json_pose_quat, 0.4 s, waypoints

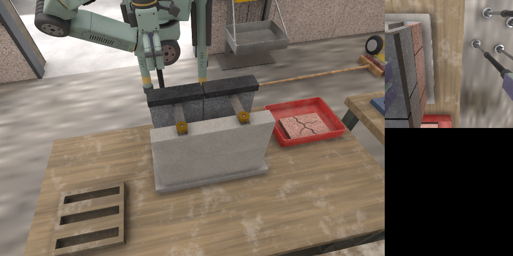R 433 17 340, 0 0 -100, -96 -26 0, 120. Base. Camera 1032 191 711, -66 -8 -75, -8 100 -4
{"arm": {"position": [0.433, 0.017, 0.340], "rotation": [0.001, -0.795, 0.607, 0.000], "gripper": 0.120}, "base": [0.000, 0.000, 0.000]}

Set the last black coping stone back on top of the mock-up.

{"done": true}
